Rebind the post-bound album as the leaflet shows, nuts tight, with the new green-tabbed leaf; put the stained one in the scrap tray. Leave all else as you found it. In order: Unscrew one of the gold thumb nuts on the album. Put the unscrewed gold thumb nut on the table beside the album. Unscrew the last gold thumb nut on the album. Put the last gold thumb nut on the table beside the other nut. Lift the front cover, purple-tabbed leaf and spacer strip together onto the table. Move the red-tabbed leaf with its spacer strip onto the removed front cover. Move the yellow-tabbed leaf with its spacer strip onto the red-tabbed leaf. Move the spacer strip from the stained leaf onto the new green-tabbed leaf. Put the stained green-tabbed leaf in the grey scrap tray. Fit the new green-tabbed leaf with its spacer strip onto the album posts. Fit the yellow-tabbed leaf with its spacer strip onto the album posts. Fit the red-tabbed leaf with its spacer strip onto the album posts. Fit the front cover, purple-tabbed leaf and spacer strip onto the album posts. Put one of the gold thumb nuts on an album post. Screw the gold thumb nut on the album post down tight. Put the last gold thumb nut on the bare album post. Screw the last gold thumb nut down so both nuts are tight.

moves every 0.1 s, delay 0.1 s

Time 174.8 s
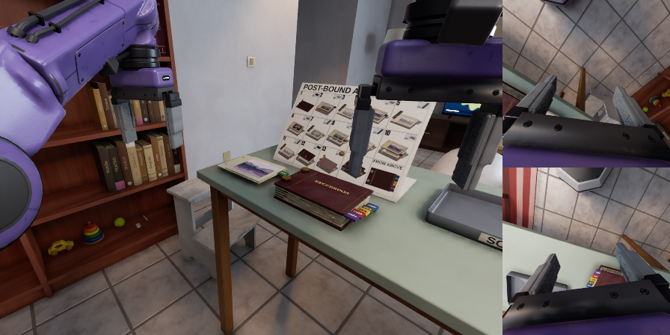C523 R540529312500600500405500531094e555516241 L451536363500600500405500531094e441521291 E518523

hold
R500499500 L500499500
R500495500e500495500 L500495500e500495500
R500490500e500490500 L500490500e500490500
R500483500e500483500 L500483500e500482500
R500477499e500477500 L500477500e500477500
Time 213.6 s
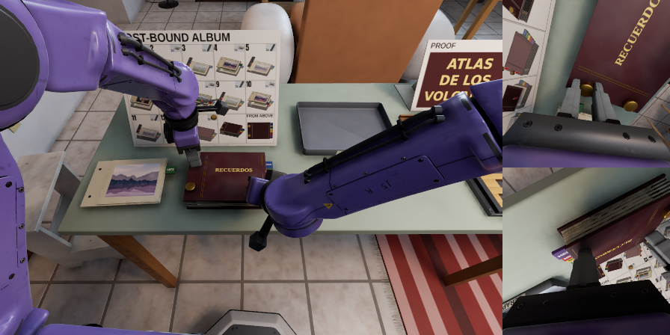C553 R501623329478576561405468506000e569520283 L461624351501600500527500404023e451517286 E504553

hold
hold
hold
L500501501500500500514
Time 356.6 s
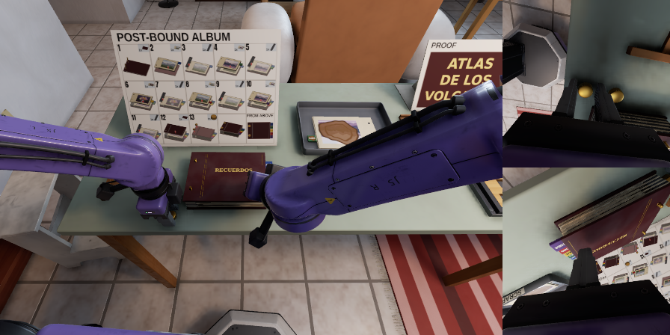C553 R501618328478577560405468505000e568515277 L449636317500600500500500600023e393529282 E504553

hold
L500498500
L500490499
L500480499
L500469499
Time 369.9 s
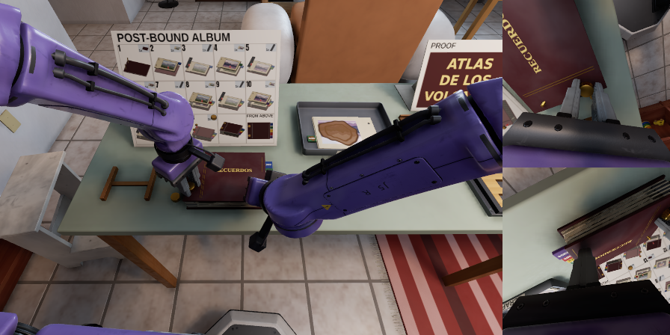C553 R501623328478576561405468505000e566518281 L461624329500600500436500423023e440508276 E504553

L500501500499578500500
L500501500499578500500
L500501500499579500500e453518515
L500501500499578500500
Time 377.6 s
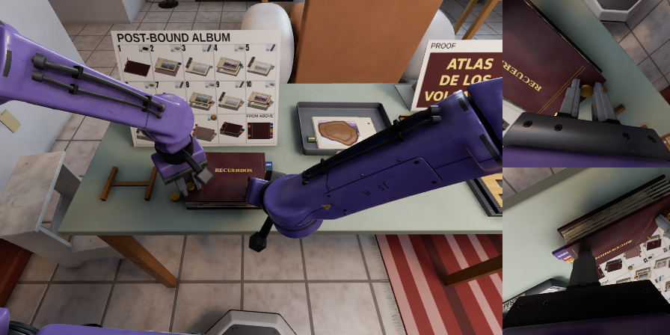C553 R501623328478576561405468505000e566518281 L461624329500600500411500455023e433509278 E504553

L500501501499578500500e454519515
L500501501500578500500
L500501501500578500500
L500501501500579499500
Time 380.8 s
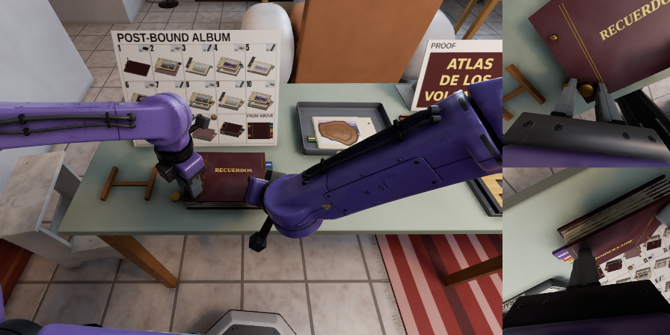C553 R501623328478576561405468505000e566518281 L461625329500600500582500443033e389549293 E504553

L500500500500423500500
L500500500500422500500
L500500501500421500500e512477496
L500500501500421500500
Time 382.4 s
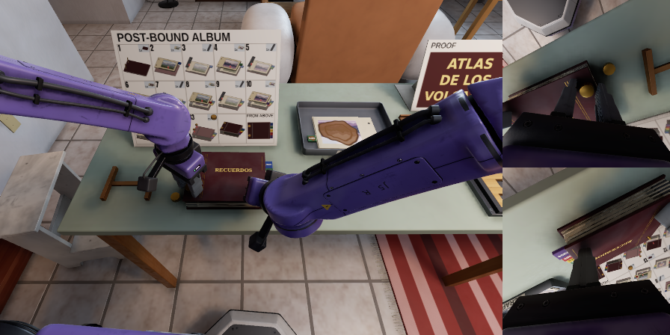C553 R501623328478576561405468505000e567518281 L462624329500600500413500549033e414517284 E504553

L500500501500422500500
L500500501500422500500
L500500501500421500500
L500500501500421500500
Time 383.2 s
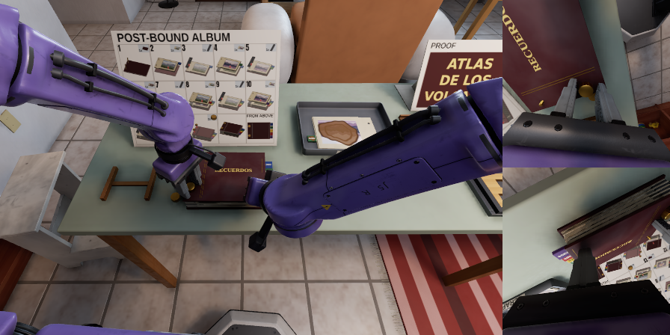C553 R501623328478576561405468505000e566518281 L461625329500600500456500410033e440509276 E504553

L500500501500473500500
hold
hold
L500500500500498500480
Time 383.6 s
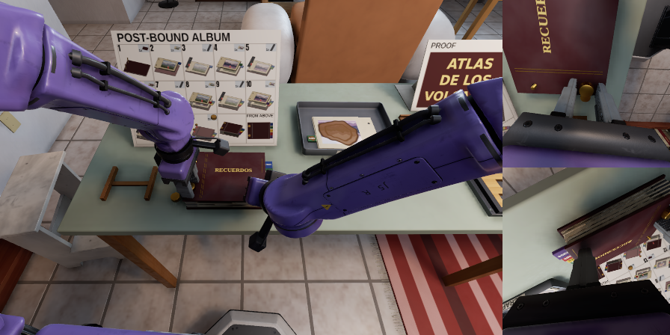C553 R501623328478576561405468505000e566518281 L461624329500600500486500401033e446508274 E504553

hold
hold
hold
L500500500500502500500
L500501500500508500500
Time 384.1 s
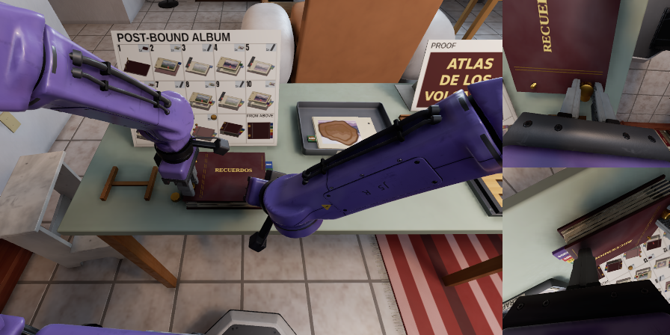C553 R501623328478576561405468505000e567518281 L461624329500600500487500401022e446508274 E504553

L500501500500518500500
L500501500500537500500
L500501500500555500500e469502510
L500501500500568500500
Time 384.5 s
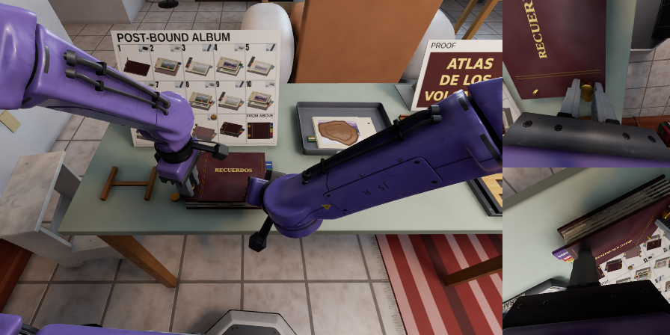C553 R501623328478576561405468505000e566518281 L461624329500600500467500406022e444508275 E504553

L500501500500575499500
L500501500499577499500
L500501500499578499500e453513515
L500501500499578500500
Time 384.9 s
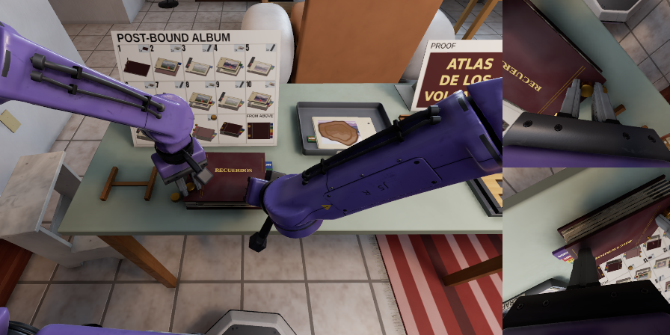C553 R501623328478576561405468505000e566518281 L461625329500600500411500455022e433510278 E504553

L500501500500578500500
L500501500500579500500e454523515
L500501500499579500500
L500501500499579500500
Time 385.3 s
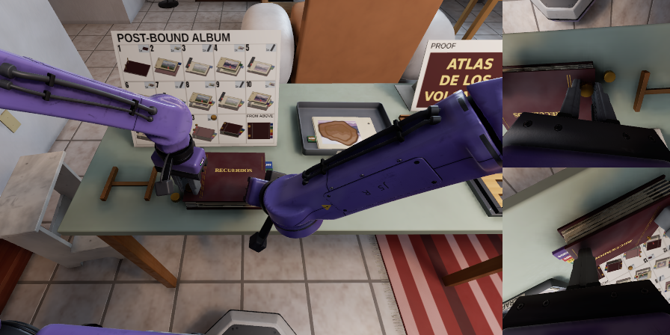C553 R501623328478576561405468505000e566518281 L461625329500600500406499534022e420514282 E504553

L500501500499578500500
L500501500499578499500e462531512
L500501500499578499500
L500501500499578499500
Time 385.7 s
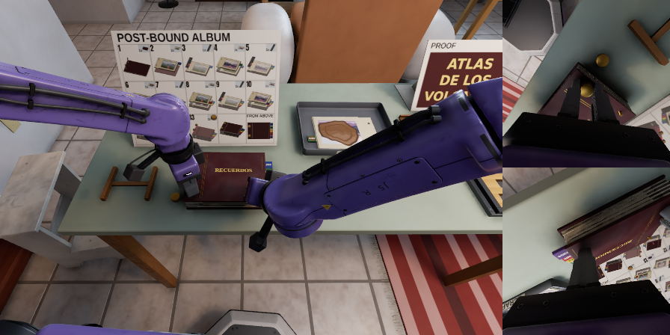C553 R501623328478576561405468505000e566518281 L461625329499600500460500592022e408522286 E504553

L500501500499578499500e470533510
L500501500500579500500
L500500500500579500500
L500500500500579500500e480530508
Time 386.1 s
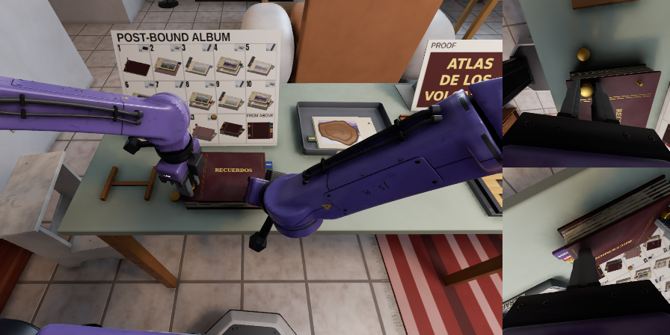C553 R501623328478576561405468505000e567518281 L461625329500600500539500592022e399531289 E504553

L500500500500578500500
L500500500499578500500
L500500500499578500500e486527505
L500500500499578500500
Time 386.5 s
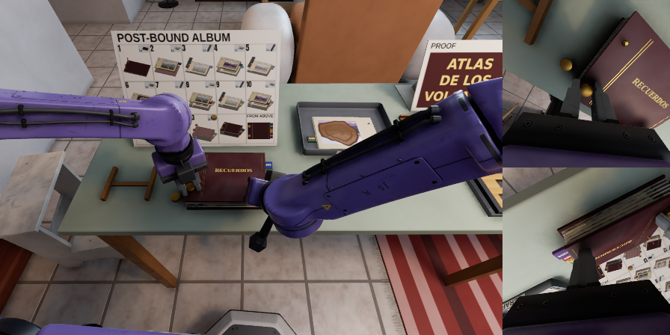C553 R501623328478576561405468505000e567518281 L461625329500600500594500534022e393540291 E504553

L500500500499579499500
L500500500500579499500
L500500500500575499500
L500500500500556499500e493516502
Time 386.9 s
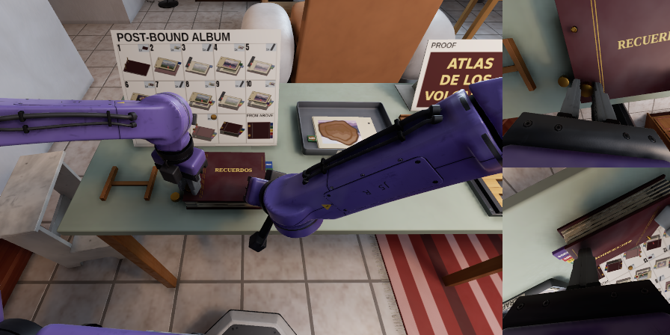C553 R501623328478576561405468505000e567518281 L461624329500600500589500455022e390546292 E504553

hold
L500500500500515500500
hold
hold
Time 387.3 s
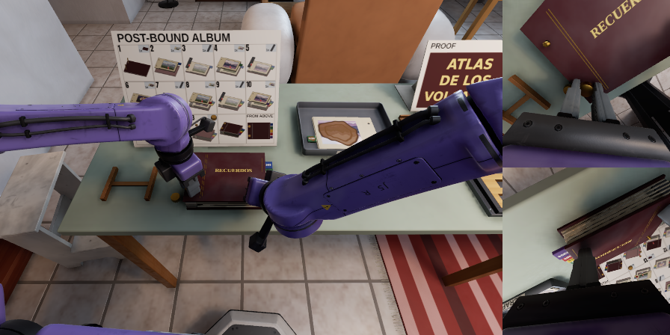C553 R501623328478576561405468505000e566518281 L461625329500600500566500425022e388551293 E504553

hold
L500500500500500500514
L500500500500500500511
hold
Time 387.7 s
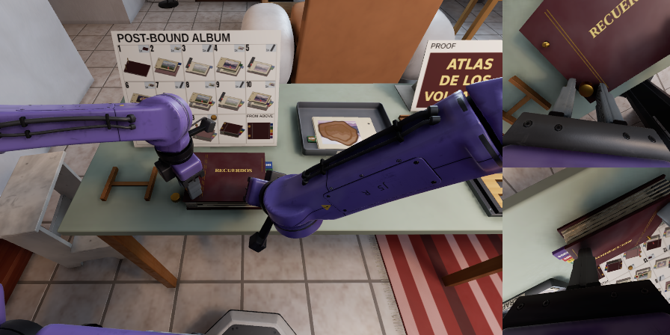C553 R501623328478576561405468505000e566518281 L461625329500600500566500424036e388551293 E504553

hold
L500500501500496500500
L500500501500477500500
L500500501499455500500
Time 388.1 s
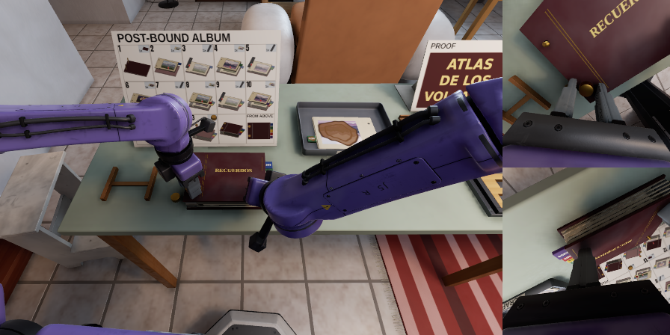C553 R501623328478576561405468505000e566518281 L461625329500600500567500426033e388551293 E504553

L500501501499437500500e507484498
L500500501500427500500
L500500500500423500500e510481497
L500500500500422500500
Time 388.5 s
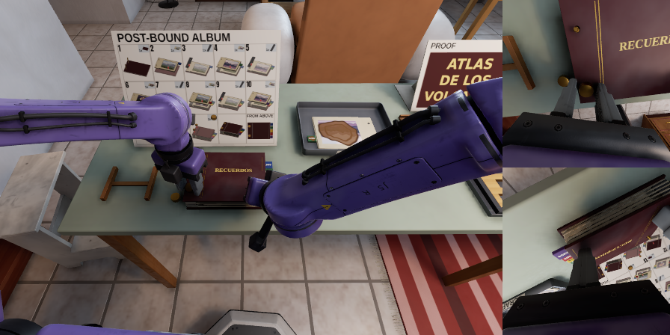C553 R501623328478576561405468505000e566518281 L461625329500600500597500477033e390546293 E504553

L500500500500422500500
L500500501500422500500e514476496
L500500501500421500500
L500500501500421500500
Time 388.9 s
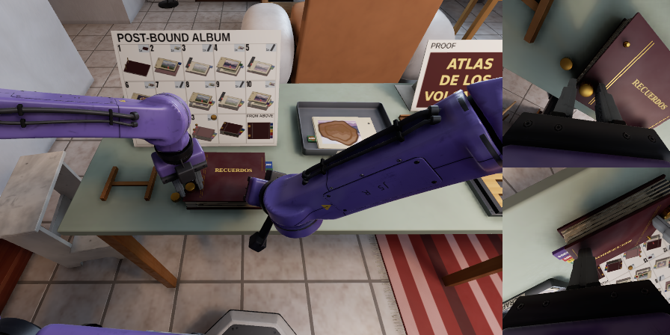C553 R501623328478576561405468505000e566518281 L461625329500600500583500555033e393539291 E504553

L500500500500421500500e520474494
L500500500499421501500
L500500500499421500500
L500500501499421500500e528471491
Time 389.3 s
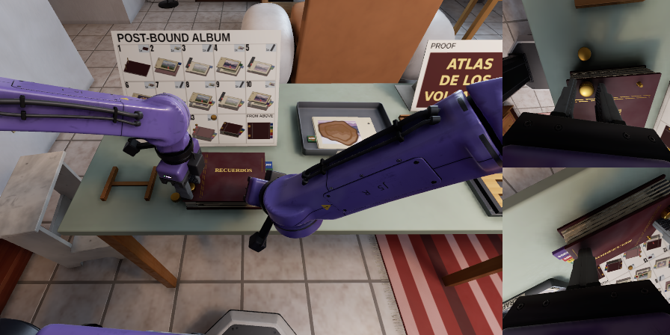C553 R501623329478576561405468505000e566518281 L462625329500600500517500599033e398531289 E504553

L500500501500421500500
L500500501500422500500e532472489
L499500501500422501500
L500500501500422500500
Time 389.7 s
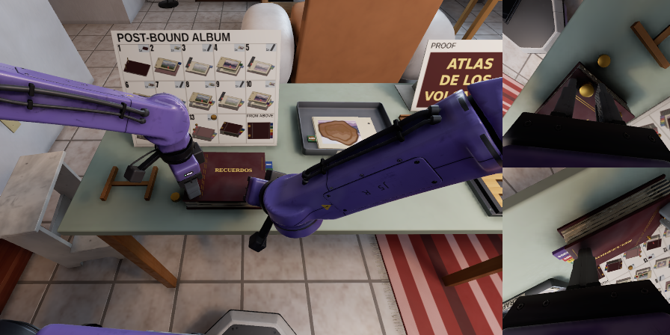C553 R501623328478576561405468505000e566518281 L462625329500600500439500580033e407522286 E504553

L500500501500421500500e540476487
L500500501500421500500
L500500501500421500500
L499499501500422500500e542484487
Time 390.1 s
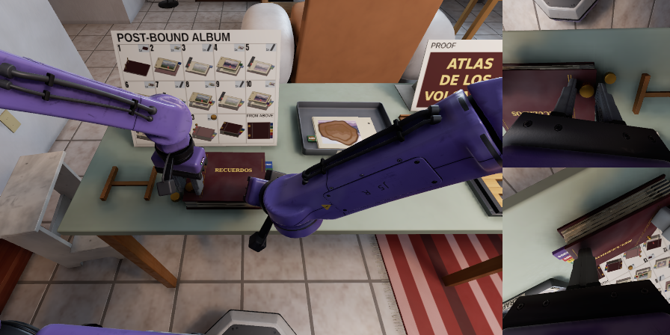C553 R501623329478576561405468505000e566518281 L462625329500600500401500510033e419514283 E504553

L500499501500422500500
L500500501500422500500
L500500501500422500500
L500500501500424500500e540495488
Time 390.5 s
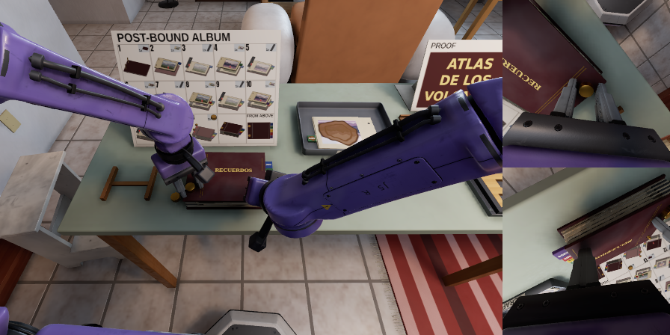C553 R501623329478576561405468505000e566518281 L462625329500600500424500435033e432510278 E504553

L500500501500437500500
L499500501500453500500
L500500501500472500500
hold
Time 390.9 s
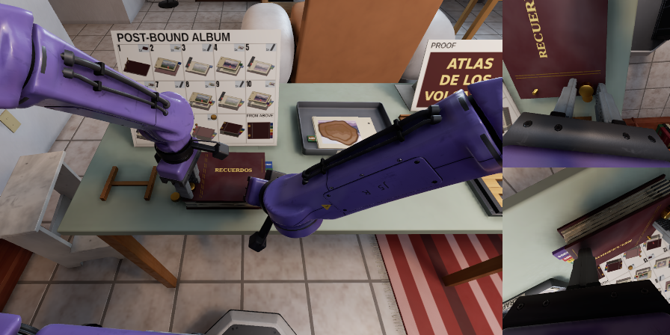C553 R501623329478576561405468505000e566518281 L461625329500600500479500402033e443508275 E504553

L500500500
L500500500500499500480
hold
hold
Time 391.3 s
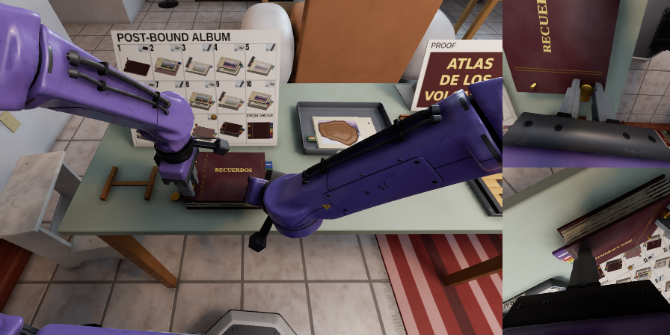C553 R501623328478576561405468505000e566518281 L461624329500600500487500401023e445508274 E504553

hold
L500501500500501500500
L500501500500508500500
L500501500500518500500
L500501500500537500500
L500501500500555500500
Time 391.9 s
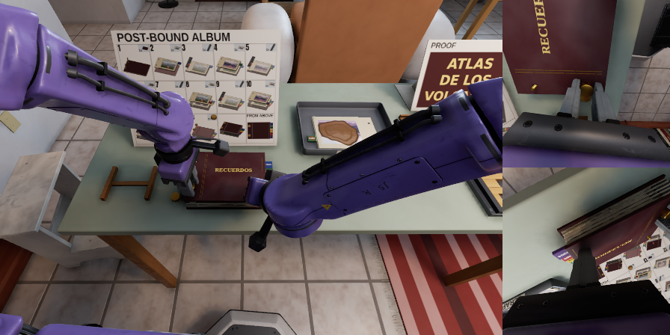C553 R501623328478576561405468505000e566518281 L461624329500600500481500402023e444508275 E504553

L500501500500568500500e461505513
L500501500500575500500
L500501500499577500500
L500501501499578500500
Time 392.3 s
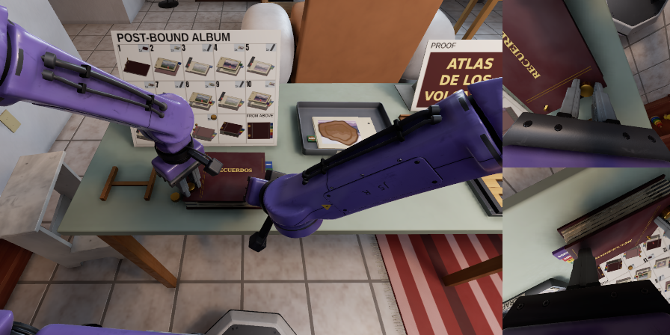C553 R501623328478576561405468505000e566518281 L461625329500600500428500430023e435509277 E504553

L500501501499578500500e453517515
L500501501499578499500
L500501501499578499500
L500501501499579499500
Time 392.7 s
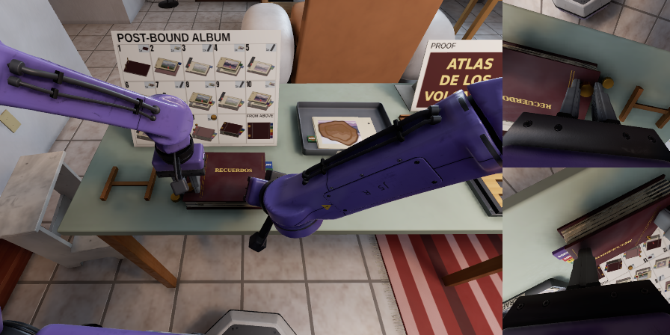C553 R501623328478576561405468505000e566518281 L461625329499600500400499504023e422513282 E504553

L500501501500579499500e458528514
L501501501500579499500
L501501501500578499500e462531512
L501501500500578499500
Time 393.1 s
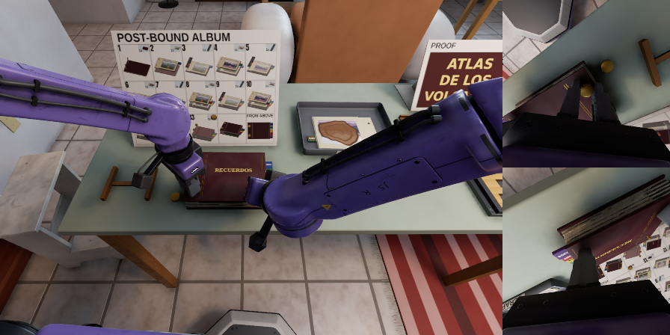C553 R501623328478576561405468505000e567518281 L461625329500600500434500576023e410520286 E504553

L501501500500578499500
L501501500500579500500e472532510
L501501500500579500500
L501501500500579500500
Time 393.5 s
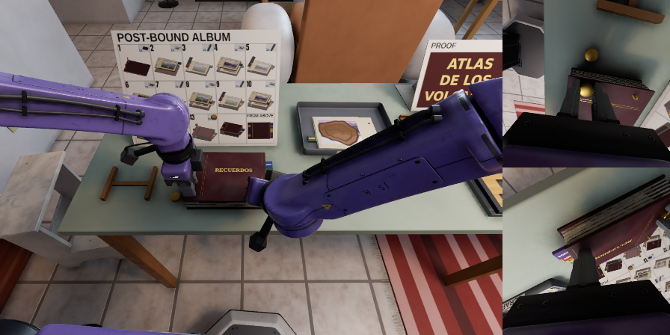C553 R501623328478576561405468505000e567518281 L461625329500600500510500600023e400529289 E504553

L501501500499579499500e480530507
L501501500499579499500
L501501500499579500500
L500501500500579500500e486527505
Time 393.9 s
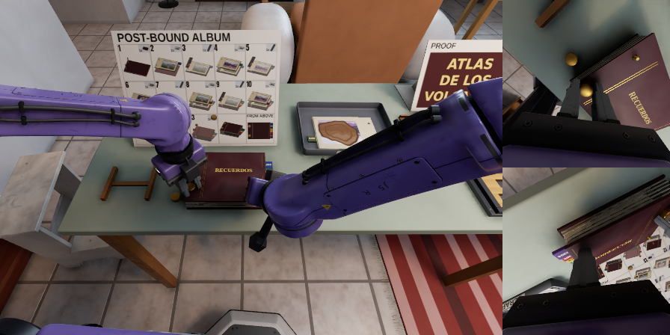C553 R501623328478576561405468505000e567518281 L461625329500600500579500561023e394538291 E504553

L500501500500579500500
L500500500500579499500
L500500500499579499500e491524504
L500500500499575499500
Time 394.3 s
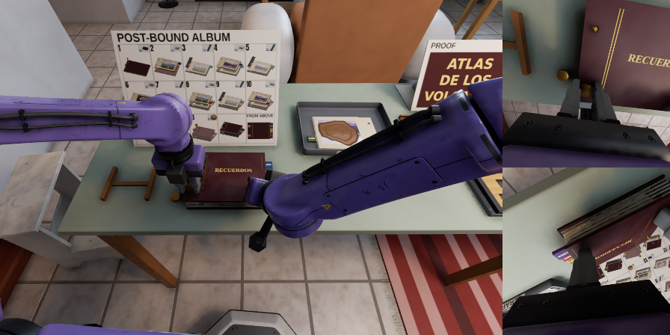C553 R501623328478576561405468505000e567518281 L461625329499600500599501485023e390545292 E504553

L500501501500557500500
hold
L500501501500516500500
hold
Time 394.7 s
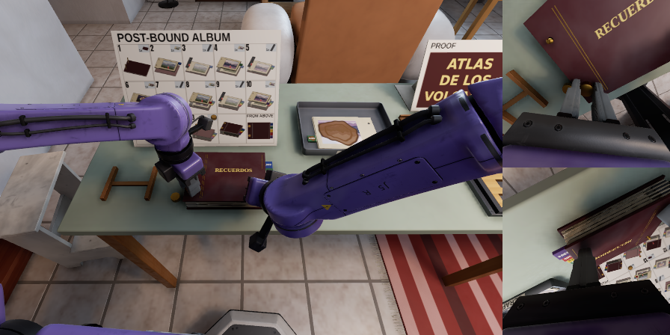C553 R501623328478576561405468505000e567518281 L461625329500600500569500428023e388550293 E504553

hold
hold
hold
L500501500500501500515
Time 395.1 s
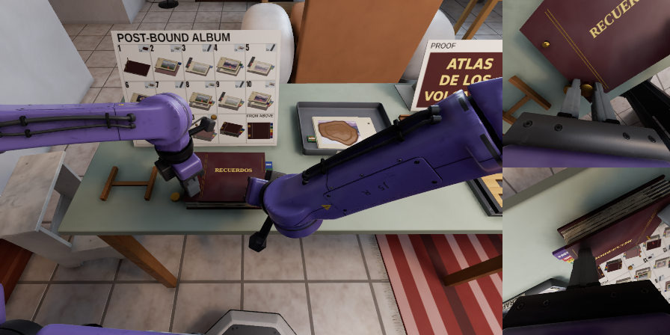C553 R501623328478576561405468505000e566518281 L461625329500600500566500425022e388551293 E504553

L500501500500501500511
L500498500
L499487501
L497477501500497500500
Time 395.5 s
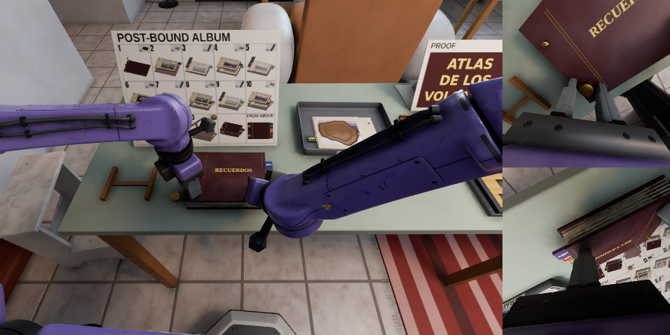C553 R501623328478576561405468505000e567518281 L461625329500600500565500424033e388551293 E504553

L495476501500484500500
L494482500500467500500e497488491
L493490500499450500500e498487491
L492495501499439500500e499486491
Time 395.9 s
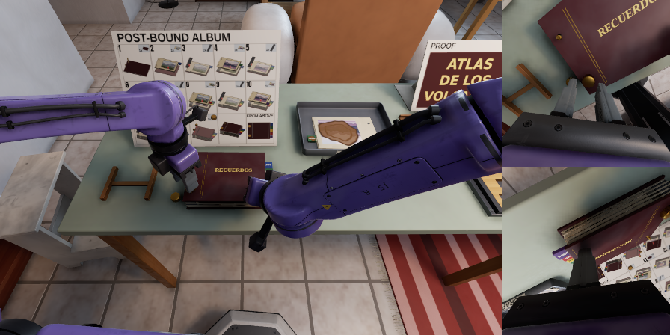C553 R501623328478576561405468505000e566518281 L460618329500600500578500437033e387548291 E504553

L490497501499432500500e500484490
L490499501500429501500e501483490
L489500501500427501500
L489501501500427501500
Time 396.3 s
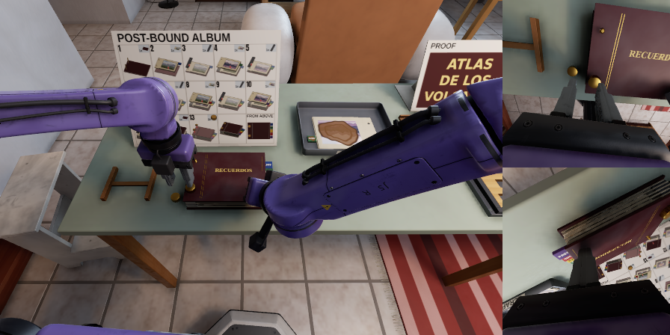C553 R501623328478576561405468505000e566518281 L457617329500600500600500501033e387543288 E504553

L488502501500427500500
L488502501500427500500e503482488
L489503500500428500500e504483489
L490503500500430500500e507482490
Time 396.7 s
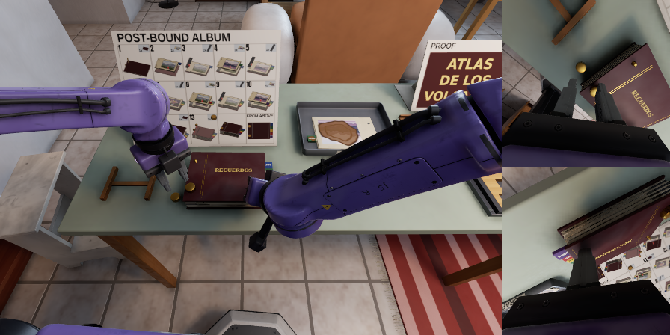C553 R501623328478576561405468505000e566518281 L454618329500600500572500570033e388538284 E504553

L492504500500436500500e509482492
L493506501499445500500e509484494
L494513501499461500500e507491499
L494522501499477500500e504500505
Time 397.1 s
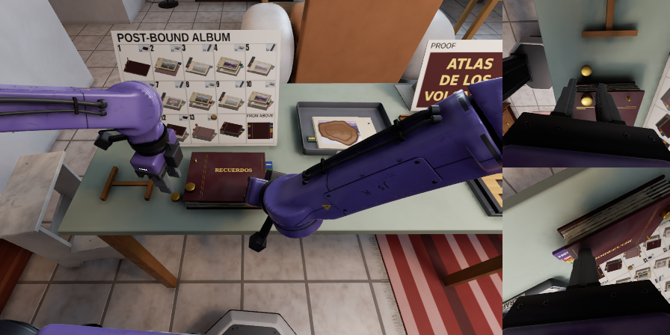C553 R501623328478576561405468505000e566518281 L451619329500600500514500599033e390532282 E504553

L495529501500489501500e503505509
L497532500
L499525500
hold
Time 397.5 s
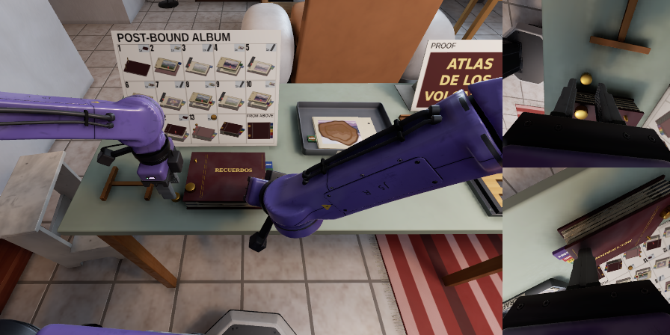C553 R501623328478576561405468505000e567518281 L450627329500600500500500600033e391533284 E504553

hold
hold
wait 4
L499501502
hold
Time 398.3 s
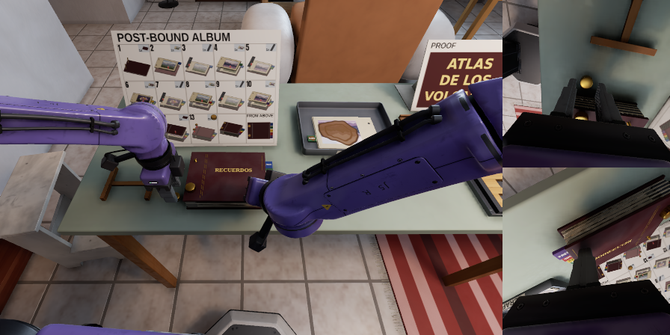C553 R501623328478576561405468505000e567518281 L450629329500600500500500600033e392534285 E504553

hold
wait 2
L500507500
L500514500500500499500
L500519500
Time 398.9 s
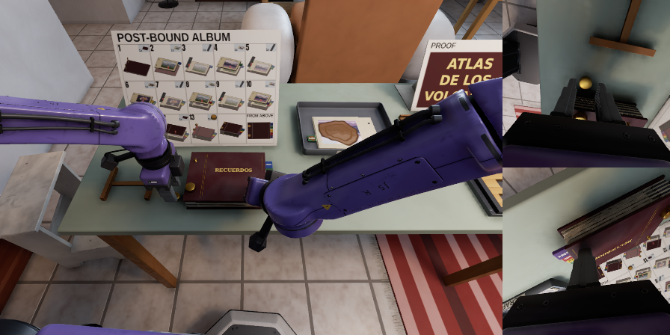C553 R501623328478576561405468505000e567518281 L450630330500600500500500600033e392534285 E504553

L500518500
L500513500
L500508500
hold
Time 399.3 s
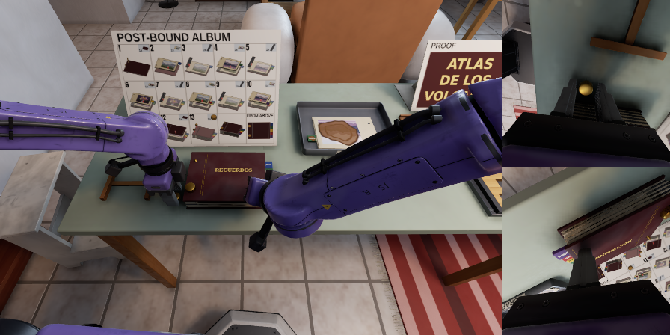C553 R501623328478576561405468505000e567518281 L450635329501600500500500600033e392536287 E504553

hold
hold
L500501501500500500480
hold
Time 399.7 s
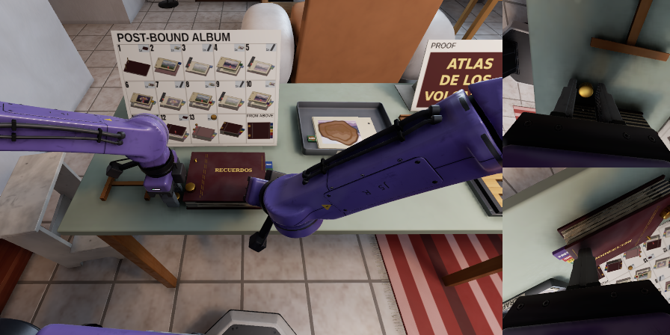C553 R501623328478576561405468505000e567518281 L449636329501600500500500600033e392536288 E504553

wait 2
L500499500
L500490500
L500480500
L500469501e494492487
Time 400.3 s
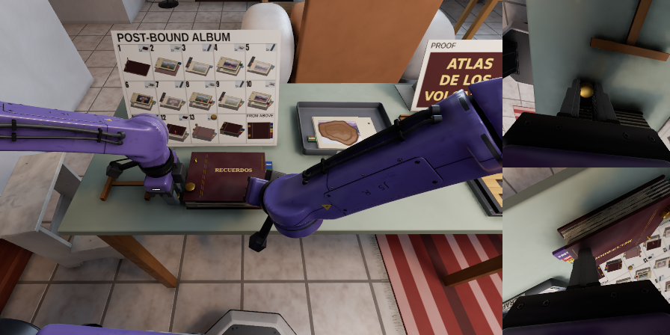C553 R501623328478576561405468505000e567518281 L449636329501600500500500600023e392536287 E504553

L500463501e494491485
L500462501e495491485
L500466500e497491486
L500476500
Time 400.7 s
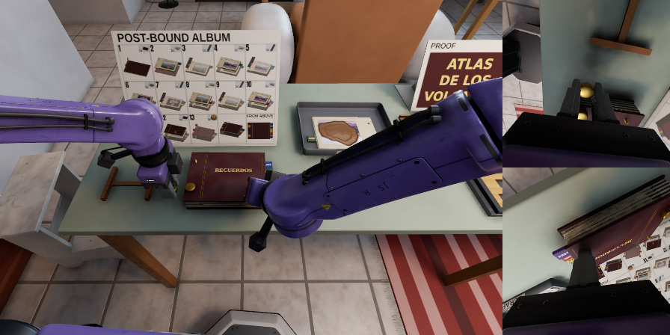C553 R501623328478576561405468505000e566518281 L449626329501600500500500600023e390533283 E504553

hold
hold
hold
hold
